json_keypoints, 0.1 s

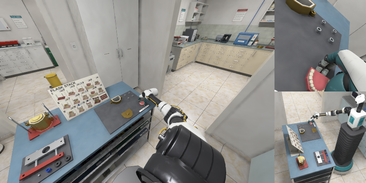R 434 -628 874, 1 0 -100, 99 -16 1, 44, tips 16 15 124, 24 74 125, 6 74 125, -10 40 59, -21 40 53. Base. Head -51 38. Camera 45 -72 1558, 50 -61 -62, -77 -63 0
{"arm": {"points": [433.0, -627.6, 994.2, 402.1, -623.0, 874.0, 465.5, -633.2, 874.5], "thumb": [15.7, 14.9, 124.0], "index": [23.8, 73.8, 125.2], "middle": [5.9, 74.3, 124.9], "ring": [-9.7, 40.1, 58.8], "little": [-21.3, 39.5, 53.0]}, "base": [0.0, 0.0, 0.000], "head": [-0.883, 0.663]}

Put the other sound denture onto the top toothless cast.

{"arm": {"points": [432.9, -627.7, 996.2, 409.9, -624.3, 876.0, 458.7, -632.2, 876.5], "thumb": [16.6, 33.8, 121.0], "index": [22.5, 66.2, 123.9], "middle": [5.6, 66.6, 122.9], "ring": [-9.8, 40.9, 57.4], "little": [-21.1, 40.2, 52.4]}}
